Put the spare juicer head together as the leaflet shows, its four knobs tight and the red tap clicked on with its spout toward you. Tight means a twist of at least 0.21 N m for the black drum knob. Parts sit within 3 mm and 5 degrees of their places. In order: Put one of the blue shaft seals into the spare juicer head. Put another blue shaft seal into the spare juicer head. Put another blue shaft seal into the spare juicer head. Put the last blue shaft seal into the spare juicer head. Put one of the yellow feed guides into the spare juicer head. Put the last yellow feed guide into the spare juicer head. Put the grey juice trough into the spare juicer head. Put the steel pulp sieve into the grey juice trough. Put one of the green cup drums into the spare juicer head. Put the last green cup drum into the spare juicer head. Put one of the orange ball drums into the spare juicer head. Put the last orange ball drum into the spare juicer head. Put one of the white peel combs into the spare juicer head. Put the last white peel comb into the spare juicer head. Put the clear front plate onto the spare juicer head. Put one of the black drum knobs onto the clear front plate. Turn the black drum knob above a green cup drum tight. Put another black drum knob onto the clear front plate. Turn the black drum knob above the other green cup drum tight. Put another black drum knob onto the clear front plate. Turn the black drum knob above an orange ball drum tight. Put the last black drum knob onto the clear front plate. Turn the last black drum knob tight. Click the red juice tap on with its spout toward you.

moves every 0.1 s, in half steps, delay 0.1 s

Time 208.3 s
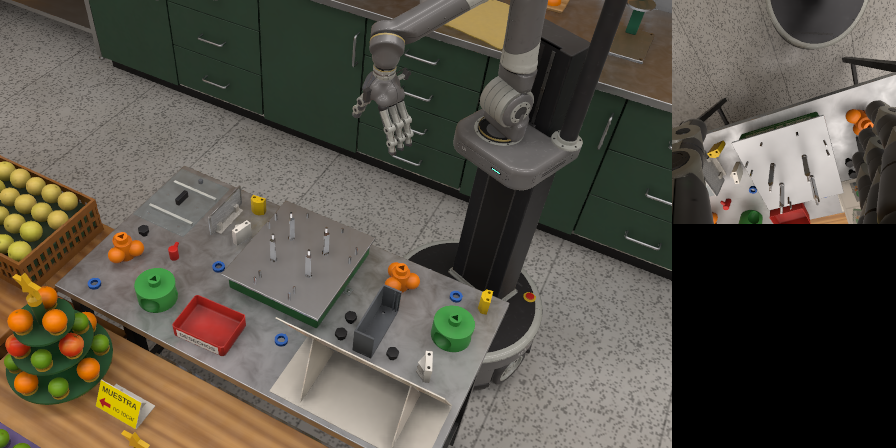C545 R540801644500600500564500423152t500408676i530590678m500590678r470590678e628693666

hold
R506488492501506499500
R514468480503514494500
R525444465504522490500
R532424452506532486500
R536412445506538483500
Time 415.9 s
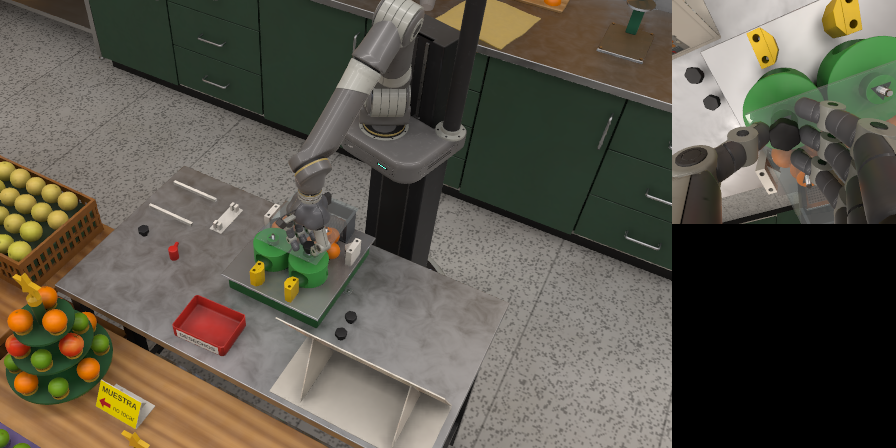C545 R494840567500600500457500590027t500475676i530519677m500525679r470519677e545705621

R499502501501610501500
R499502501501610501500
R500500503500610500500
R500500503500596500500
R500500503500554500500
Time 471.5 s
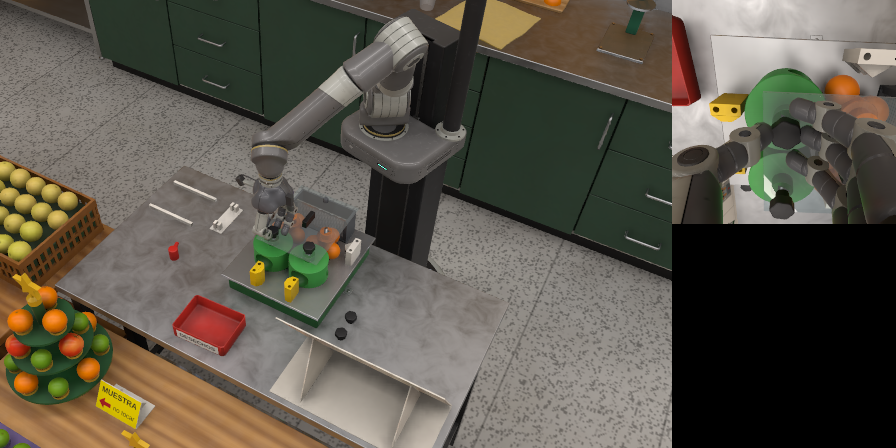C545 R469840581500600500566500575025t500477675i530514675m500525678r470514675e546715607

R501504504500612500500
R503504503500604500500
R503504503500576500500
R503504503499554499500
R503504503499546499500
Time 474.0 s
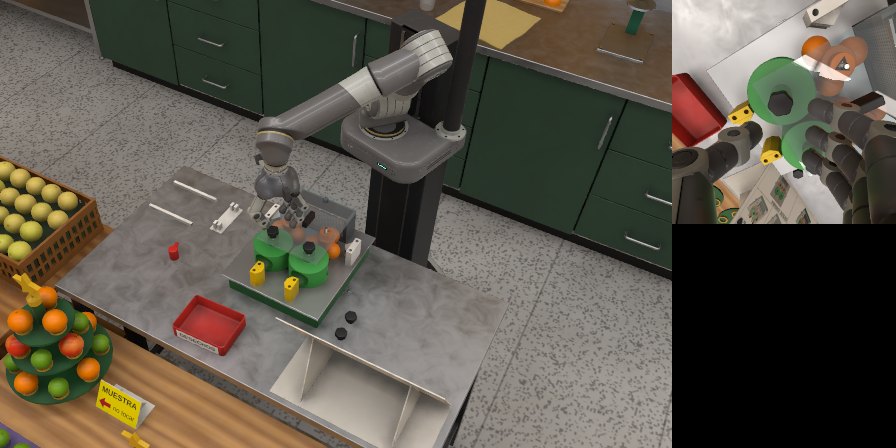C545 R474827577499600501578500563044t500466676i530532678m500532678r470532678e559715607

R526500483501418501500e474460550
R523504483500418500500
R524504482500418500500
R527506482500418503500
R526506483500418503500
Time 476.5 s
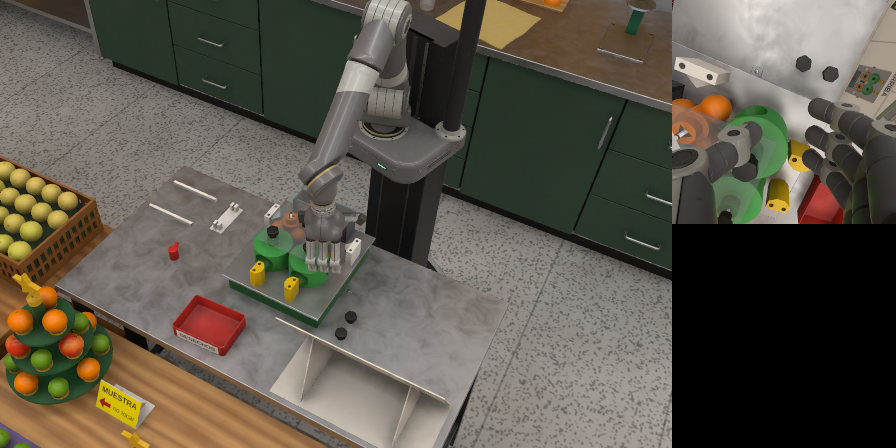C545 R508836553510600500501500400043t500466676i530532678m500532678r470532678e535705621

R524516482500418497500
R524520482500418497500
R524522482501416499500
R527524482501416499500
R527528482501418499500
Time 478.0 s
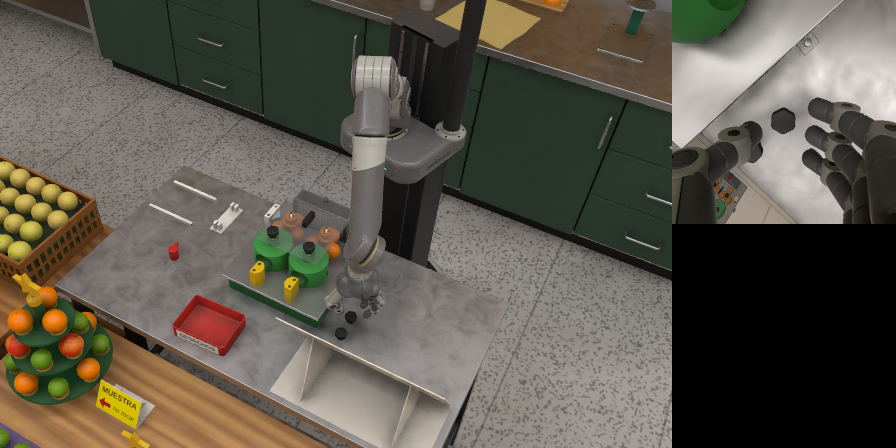C545 R524873541495599514595500530043t500466676i530532678m500532678r470532678e530728594

hold
R500500500500500500500
hold
hold
hold
R499518501
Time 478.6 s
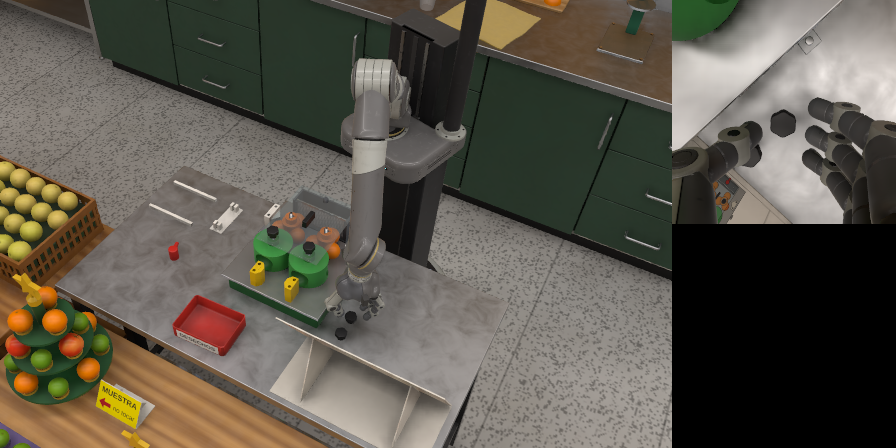C545 R524874541495599514595500530043t500466676i530532678m500532678r470532678e530729594

R497536503499500499500
R497536500
R499524501
R500512500
hold
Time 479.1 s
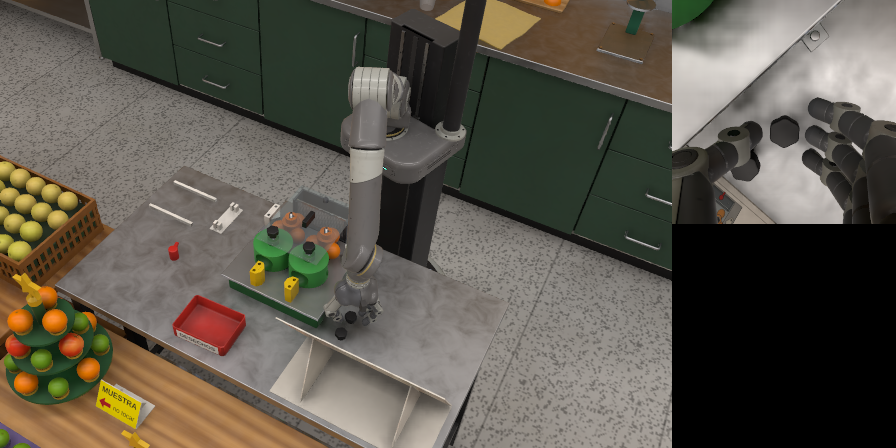C545 R524881542496599513595500530043t500466676i530532678m500532678r470532678e529733591

hold
hold
R499500501t500504500i500496500m500496500r500496500
R499502501t500512500i500489500m500488500r500489500
Rt500503500i500499500m500499500r500499500
Rt500502500i500498500m500498500r500498500
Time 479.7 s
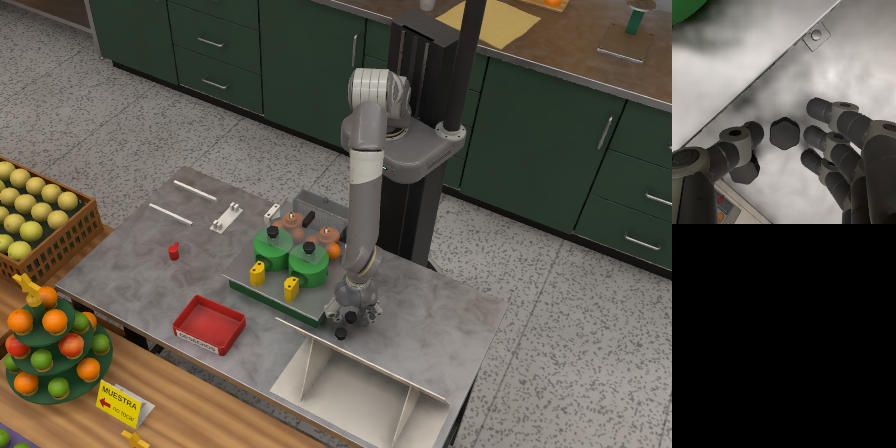C545 R524882542496599513595500530032t500471676i530526678m500526678r470526678e528733591

Rt500505500i500495500m500495500r500495500
Rt500505500i500495500m500495500r500495500
Ri500495500m500495500r500495500
Rt500501500i500501500m500499500r500500499
Rt500503499i500500499m500498499r500499500
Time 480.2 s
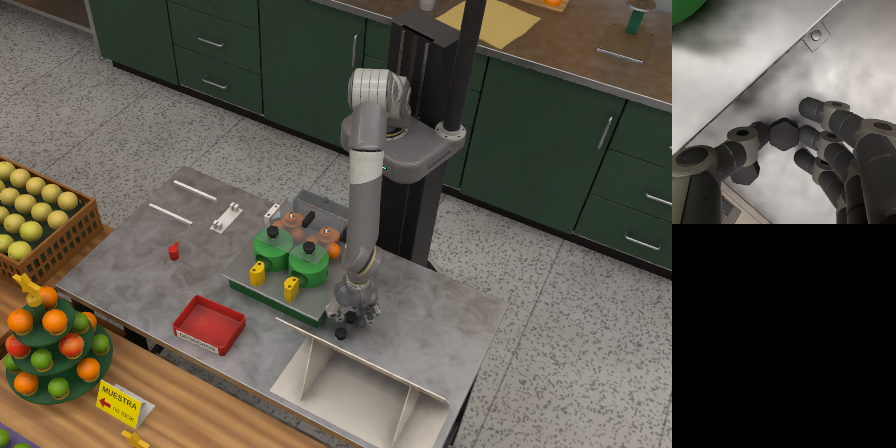C545 R524882542496599513595500530027t500474676i530522678m500524679r470522678e528733591

Rt500506497i500499499m500496498r500498499
Rt500507497i500498499
Rt500507498i500497500m500494498r500497499
hold
Rt500505499m500492498
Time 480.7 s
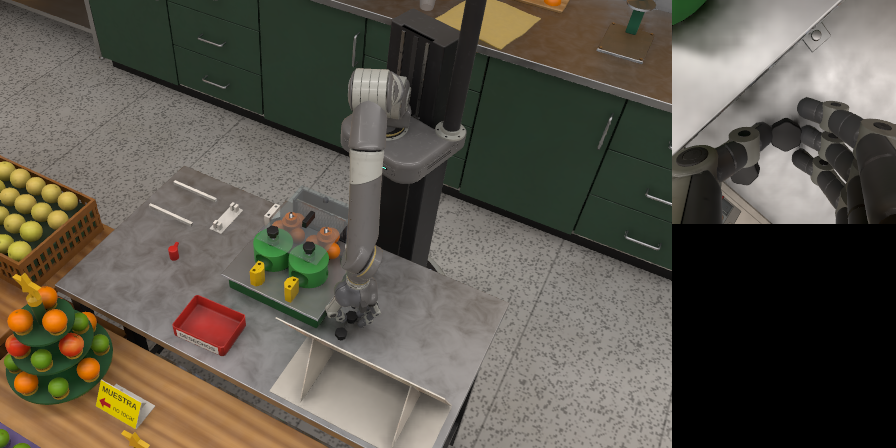C545 R524882542496599513595500530025t500477675i530520677m500525678r470520677e528733591

R500496500
R500472500i500499500r500499500
R501442501
R498410507
R493390515500500500500
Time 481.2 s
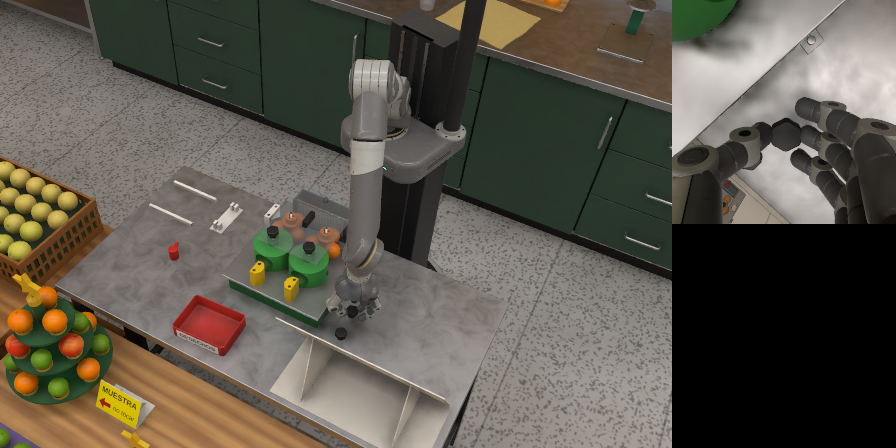C545 R524870542496599513595500530025t500477675i530519677m500525678r470519677e529726597

R487386532499500499500e507426577
R481394549497502497500
R472408569496502499500
R463422586496502499500
R460438597494502497500
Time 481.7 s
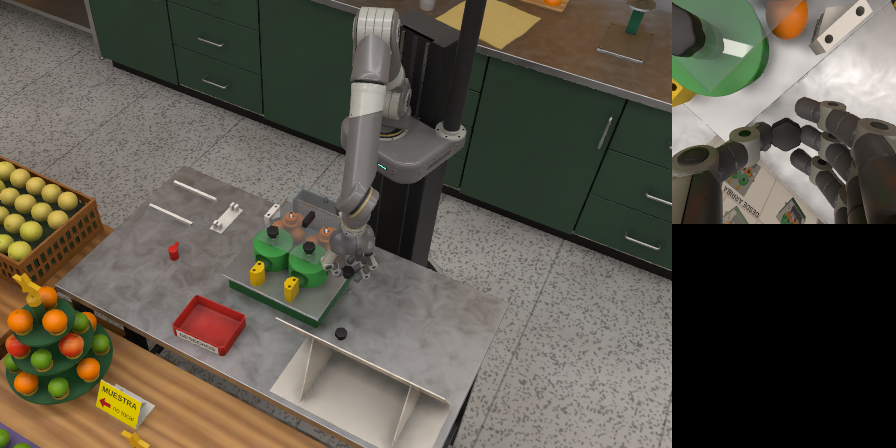C545 R517842557497600508596500530025t500477675i530519677m500525678r470519677e531705623

R459450604493502496500
R457458608494502497500
R460464603494502497500
R466482586496502499500
R475502563497502497500
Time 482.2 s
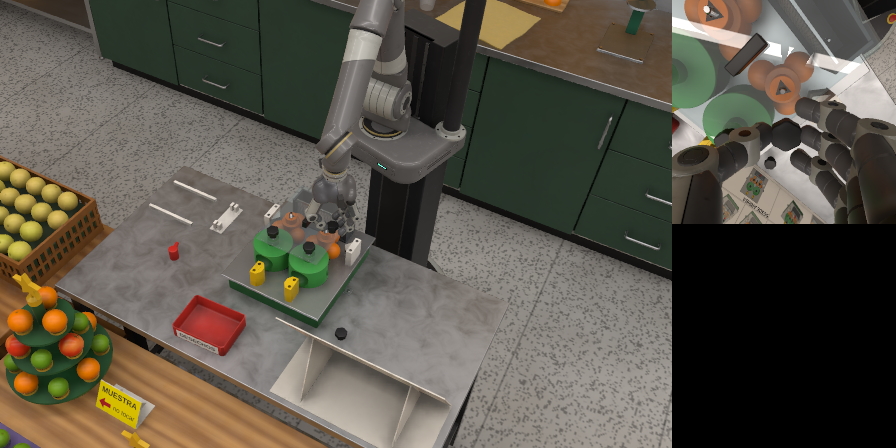C545 R507832585499600500596501528025t500477675i530519677m500525678r470519677e537695650

R485520534
R493526510
R499520501
hold
hold
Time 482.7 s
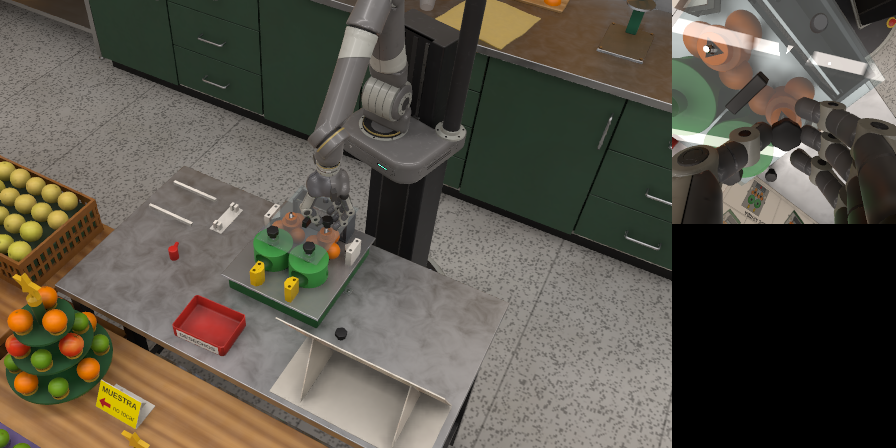C545 R505836589501600500596499528025t500477675i530519677m500525678r470519677e535695650

hold
Rm500491498r500499500
hold
hold
R500504500
R499508499500500503500
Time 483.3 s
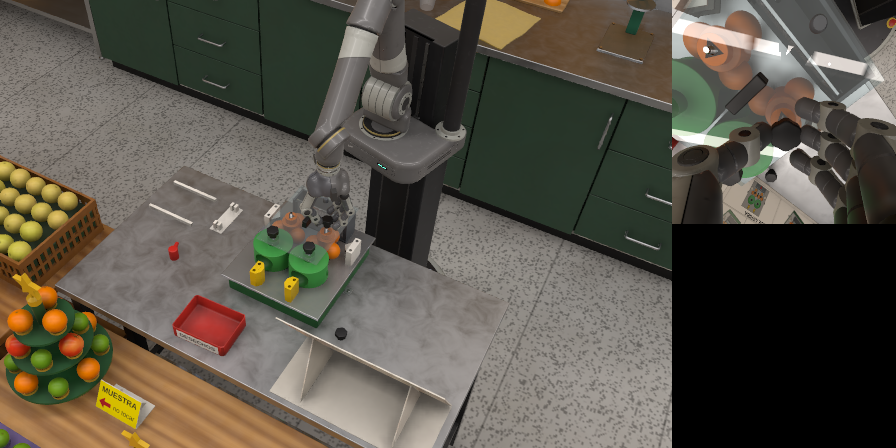C545 R505836589501600500596499528025t500477675i530519677m500525679r470518677e535695650

R499508499
R500506500
R500506500
R500508500
hold
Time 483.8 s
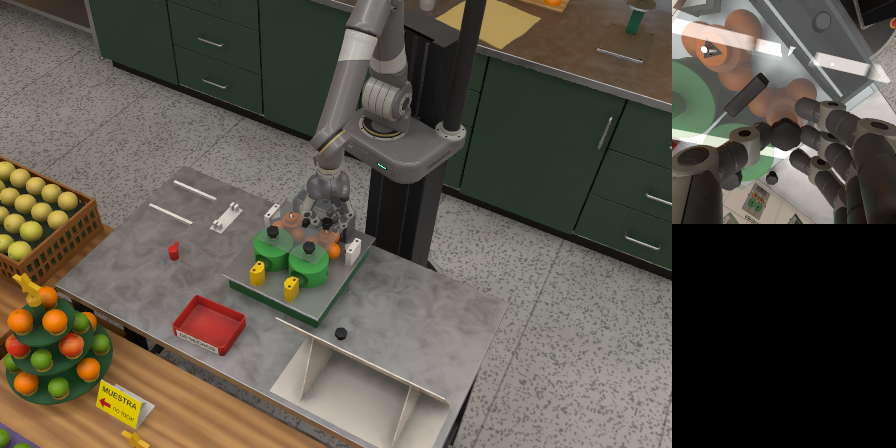C545 R505838589499600500596501527025t500477675i530519677m500525678r470518677e534696648

hold
hold
R500502503500542500500
R501502501500584500500
R503502500499596501500
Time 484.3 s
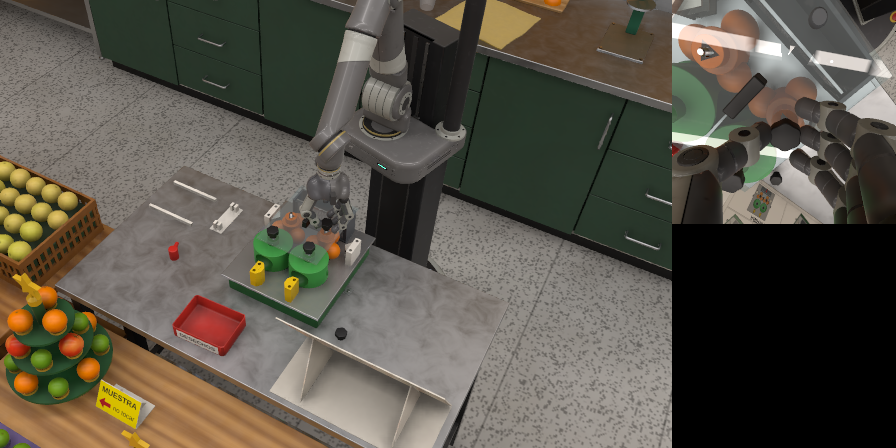C545 R505839589499600500600501506025t500476675i530519677m500524678r470518677e535696648

R501502499499596501500
R501502499499596499500
R500502497499596499500
R500502497500598500500
R500502497500596500500
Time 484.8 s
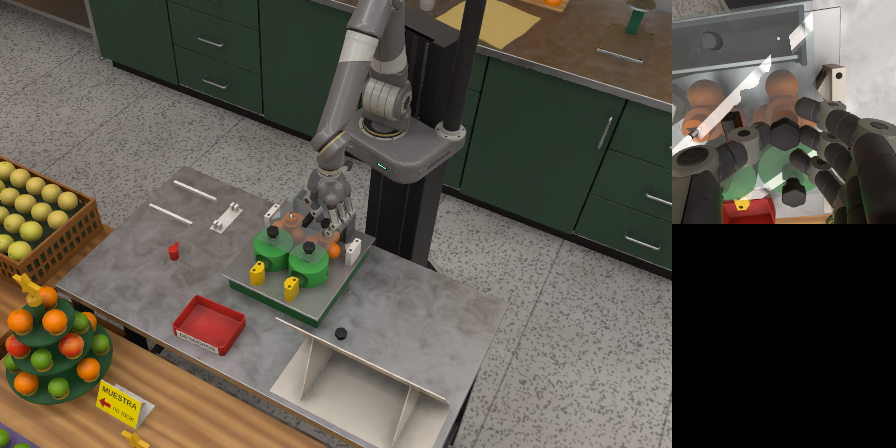C545 R506839589500600500565500424025t500476675i530519677m500524678r470518677e536696647

R500502497499596501500
R500502497499596501500
R499502499500598500500
R499502499499598499500
R499502499497598500500
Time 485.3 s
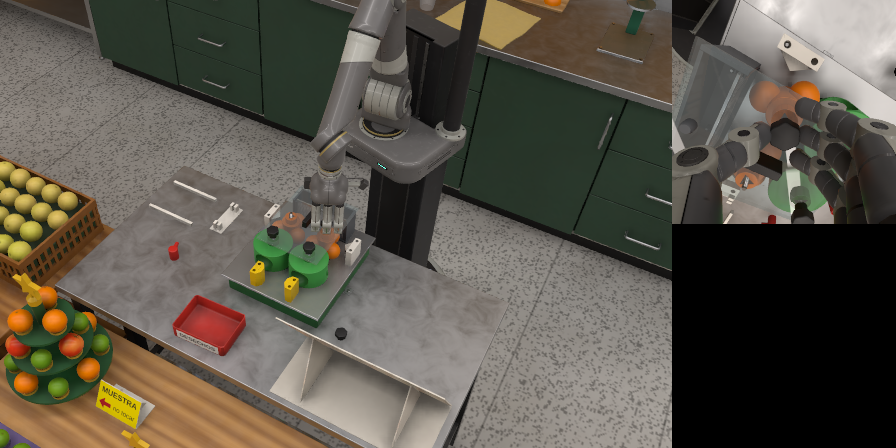C545 R506839588499600500478500402025t500476676i530519677m500524678r470518677e537696647

R499502499499600501500
R499502499500600500500
R499502499500600500500
R497502500500600500500
R497502500500602500500
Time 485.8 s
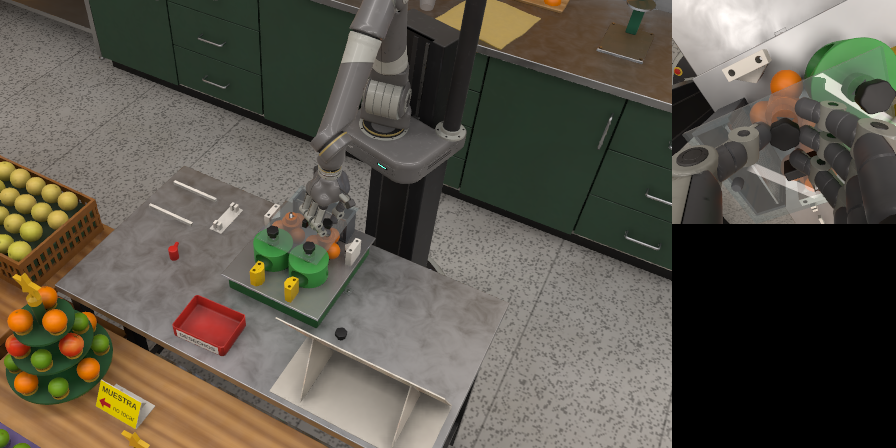C545 R506839588499600500408499461025t500476676i530519677m500524678r470518677e538696646

R497502500499602501500
R499502501499600501500e513500493
R499502501499600499500
R500504500499600499500
R499502501500600500500
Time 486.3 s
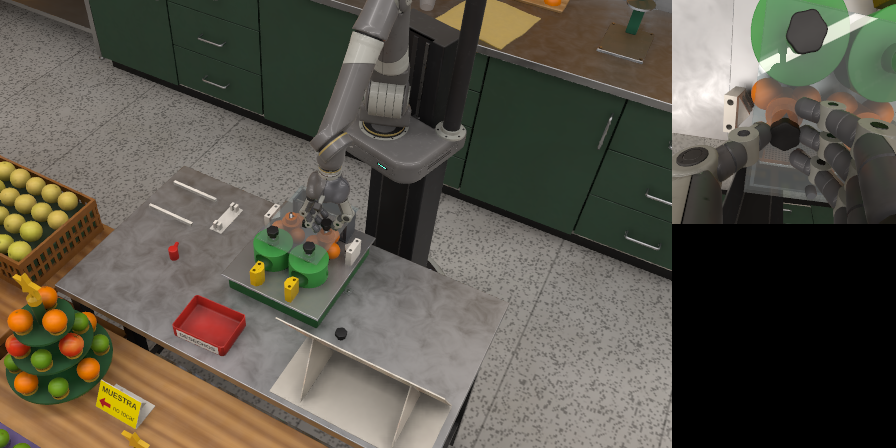C545 R506839588500600500415500553025t500476675i530519677m500524678r470518677e540696645

R500502503500602500500
R501504501500602500500
R501502501500600500500
R501502501500600500500
R501502501500596500500
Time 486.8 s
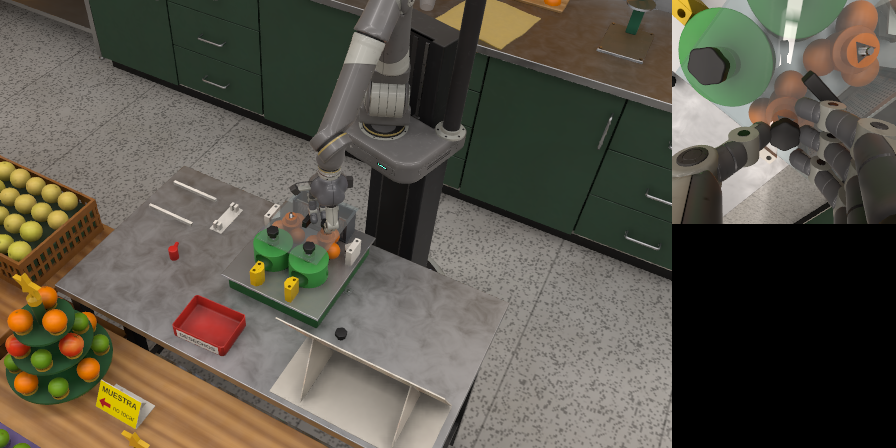C545 R505839588499600500496500600025t500476676i530519677m500524678r470518677e542696644

R501502501500568500500
R501502501500538500500
R503502500500524500500
R503502500500522500500
R501502501499522499500
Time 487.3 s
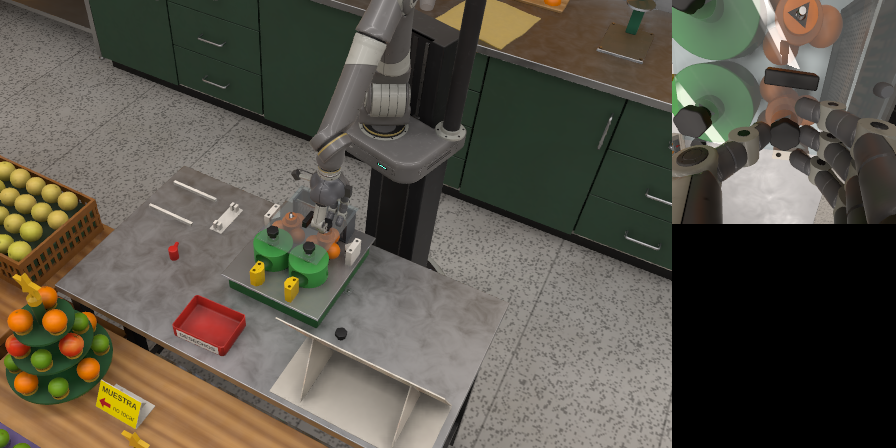C545 R505839588499600500544500590025t500476676i530519677m500524678r470518677e542696643

R503502500499520499500
R503502500500520500500
R503502500500522500500
R503504500500522500500e516504490
R503504500500520500500e530506482
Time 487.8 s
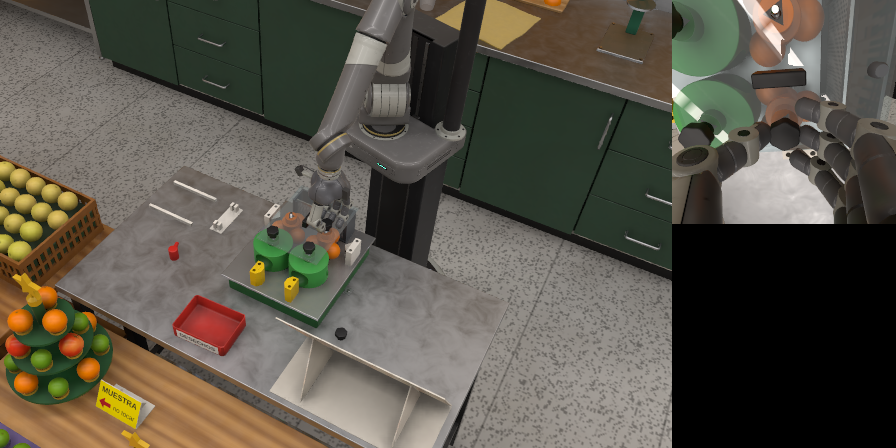C545 R505839588499600500562500578025t500476676i530519677m500524678r470518677e544696642

R503502500500518500500e531506481
hold
hold
R503500500i500499500m500493498
R503496500t500503499m500497499
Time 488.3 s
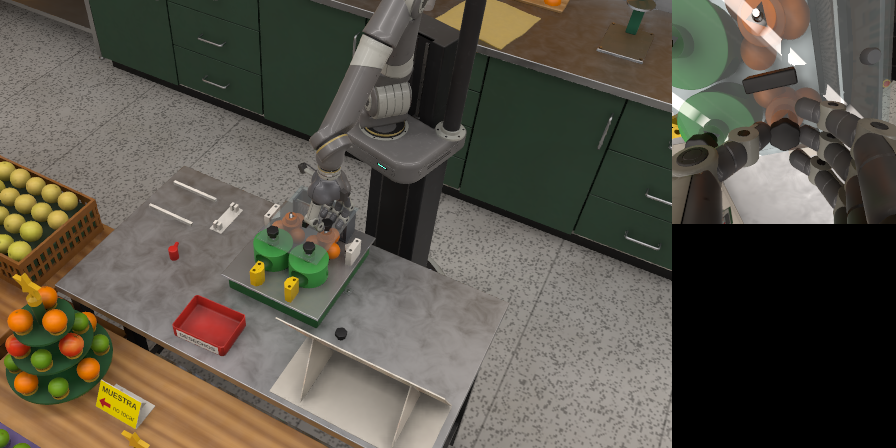C545 R505839588499600500570501572025t500476676i530519677m500524678r470518677e548697640

R503492500500492500500t500499500i500501500m500501500
R501490499500478500500t500498500i500503500m500502500r500502500
R501488499500444500500t500497500i500504500m500503500r500504500
R500490500500410500500t500496500i500505500m500504500r500505500
R499494501500398500500t500493500i500509501m500506500r500510501
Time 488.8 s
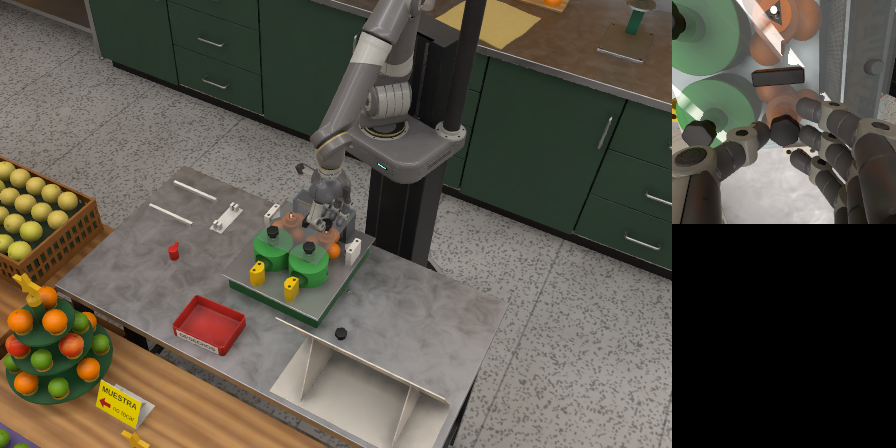C545 R506837588499600500544500590030t500473676i530521677m500526678r470520677e546696644

R500498500500398500500i500508501m500505500r500509501
R500500500500402500500t500496500i500507501m500502500r500508501
R500500500501404501500
R500500500501402501500i500502500
R500500500501404499500
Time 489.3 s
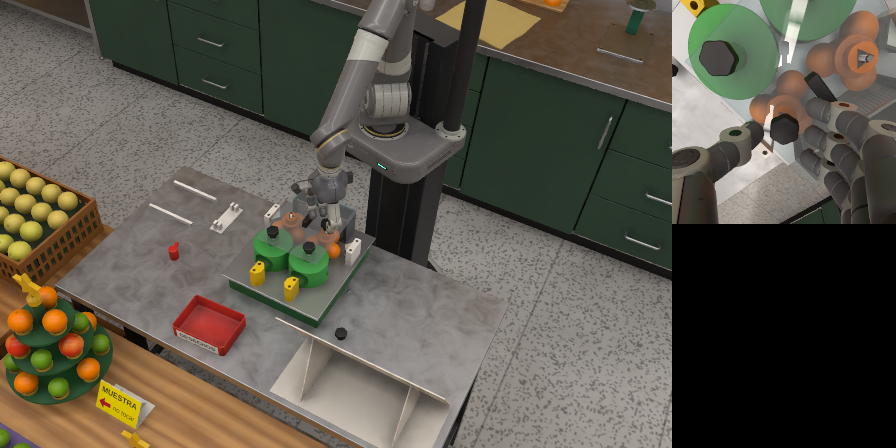C545 R506836588499600500451500587041t500467676i530530678m500531678r470530678e543696646

R499500501501404499500
R499500501500404500500
R500500500500404500500
R500500500500404500500
R500500500501404501500
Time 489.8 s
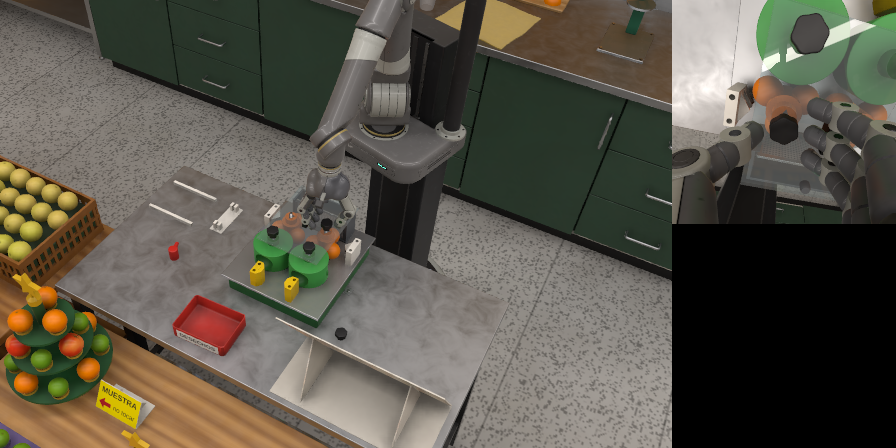C545 R506836588499600500401499512041t500467676i530531678m500531678r470531678e542695646

R501500501501404501500
R500498500501404499500
R500498500501404499500
R500500500500404500500
R500500500500404500500
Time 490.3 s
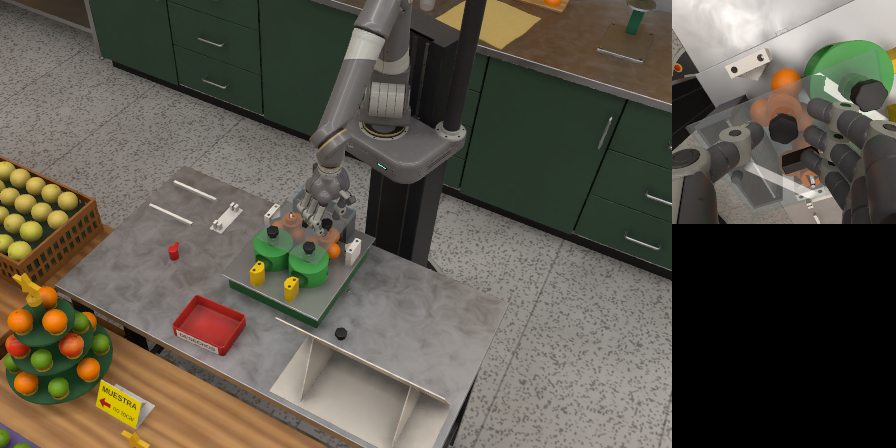C545 R506836588499600500431500427041t500467676i530531678m500531678r470531678e540695647

R500500500500404500500
R500500500501404501500
R499500501501404501500
R500500500501404499500
R500500500501404499500
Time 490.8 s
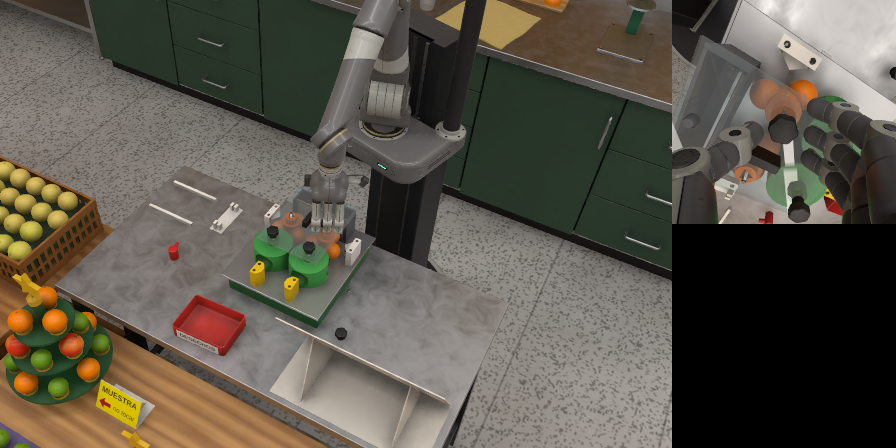C545 R506836588499600500518500402041t500467676i530531678m500531678r470531678e539695648

R500500500501404501500
R500500500501404501500
R500500500500404500500e503500497
R497500500500404500500
R500500500500432500500
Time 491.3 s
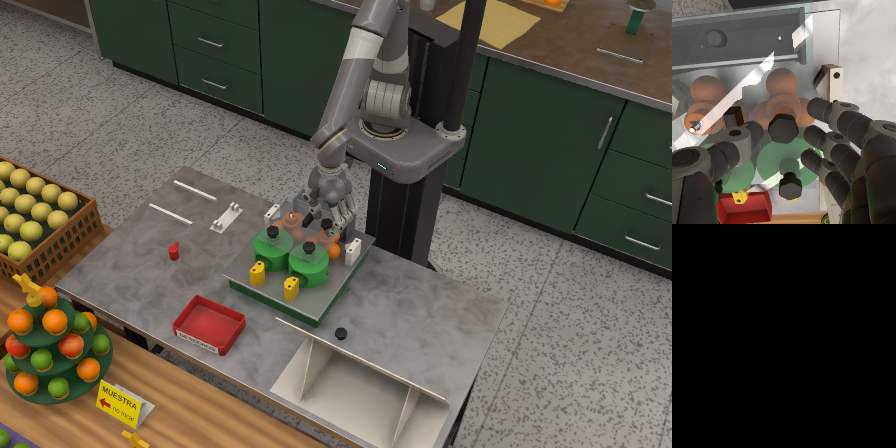C545 R506836588499600500590501456041t500467676i530531678m500531678r470531678e539695648

R500500500500474500500
hold
hold
R500506500t500506500i500494500m500494500r500494500
R499514501t500510500i500490500r500490500
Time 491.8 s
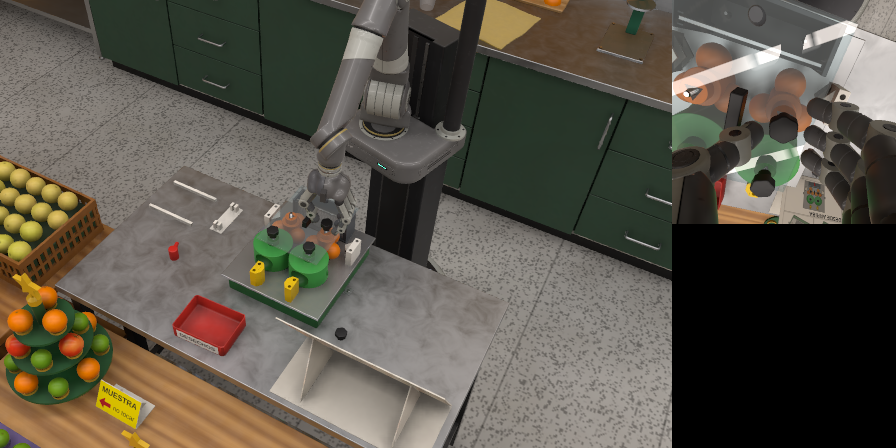C545 R506837588499600500597501475039t500467676i530530678m500530678r470530678e539695647

R499514501500502500500t500505500i500495500m500494500r500495500
R500510500500504500500t500505500i500495500m500494500r500495500
R501506501500510500500i500499500m500498500r500499500
R500502500500522500500t500505498i500497499m500498499r500498499
R500500500500552500500t500508498i500497499m500497499r500497499
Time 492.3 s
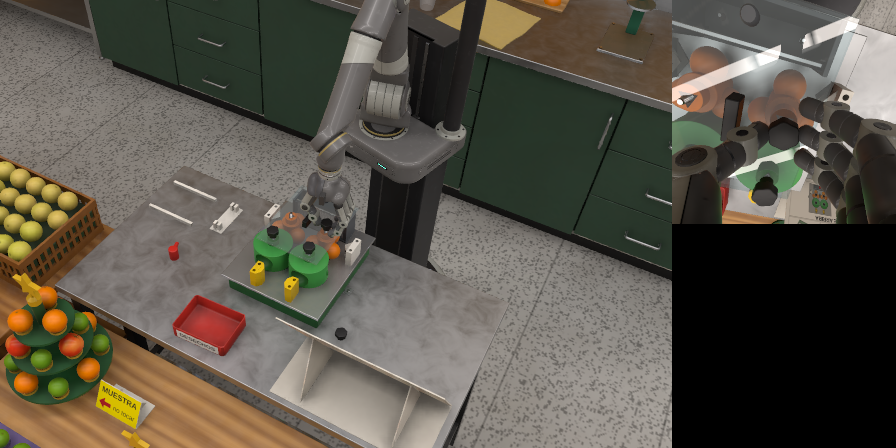C545 R506839588499600500594501466027t500474676i530523678m500524679r470522678e538696645

R500500500500580500500t500508497i500497499m500496498r500497499
R501500499500594500500i500497500m500495499
R501500499500598500500t500507498i500498500r500498500
R501500499499596499500
R501500499497596500500
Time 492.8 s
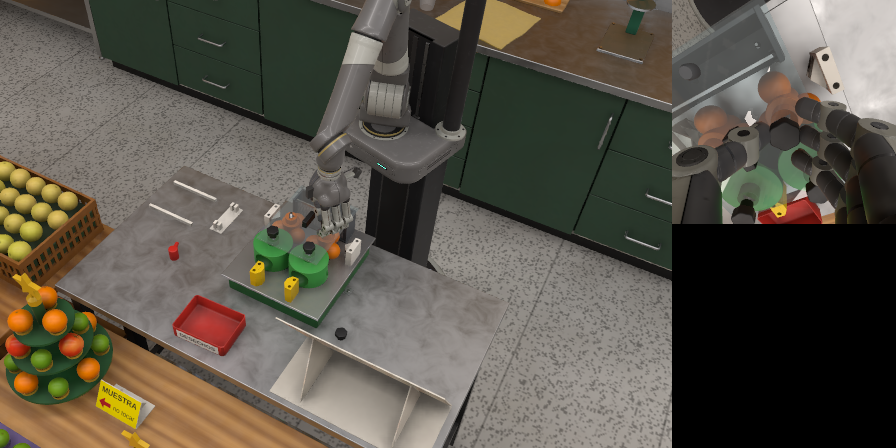C545 R505839588500600500535500406025t500476675i530519677m500524678r470519677e539696644

R501500499499596501500
R501500499500596500500
R500500497500596500500m500494498
R500500497500598500500
R500500497497600500500e513502496
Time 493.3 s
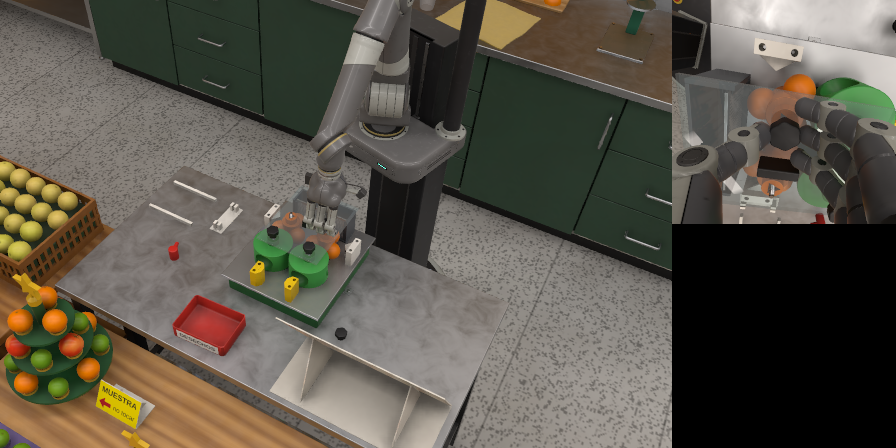C545 R506839589499600501445500416025t500476676i530519677m500524678r470519677e541696643

R500500497497600500500
R500500497500600500500
R499500499500600500500
R499500499499600501500
R499500499499600501500
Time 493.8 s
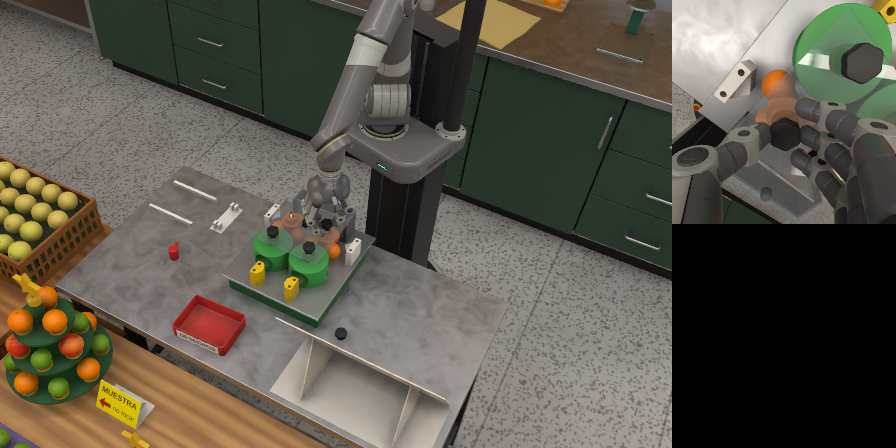C545 R506840588499600500400499498025t500476676i530519677m500524678r470519677e543696642

R499500499500600500500
R499500499500600500500
R499500499499602501500
R497500500499602501500e517502492
R499500501497602500500
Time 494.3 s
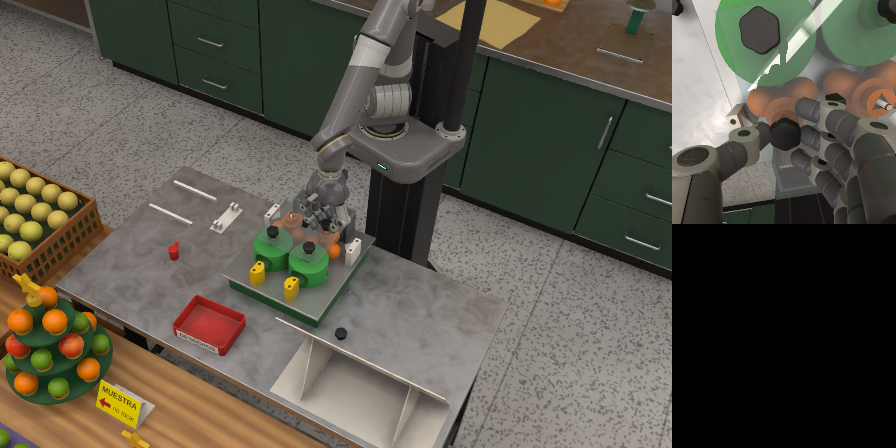C545 R506840588499600500442499582025t500476676i530519677m500524678r470519677e547697640

R499500501499604499500t500507498i500499500r500499500
R499500501500606500500m500493498
R500500500500608500500e530506482
R501500501500610500500
R500502503500610500500
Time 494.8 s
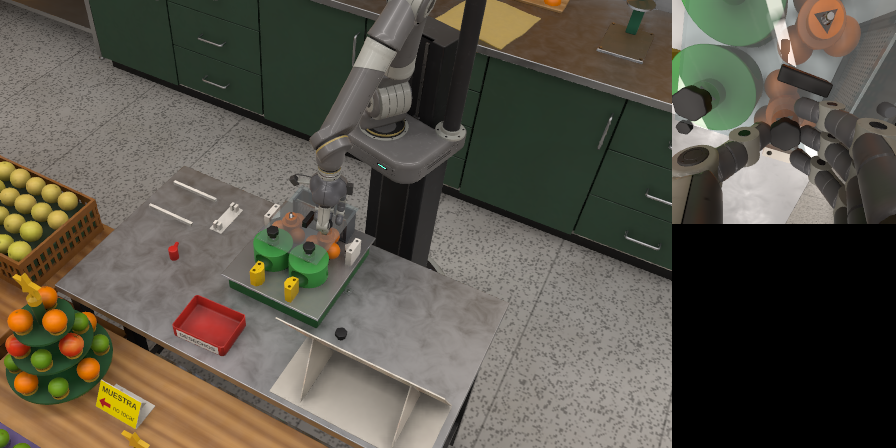C545 R506840588499600500541500591025t500476676i530518677m500525678r470518677e553698637

R500500503500576500500
R501500501500530500500
R501500501500506500500
R501500501
hold
R501498501t500503499m500497499
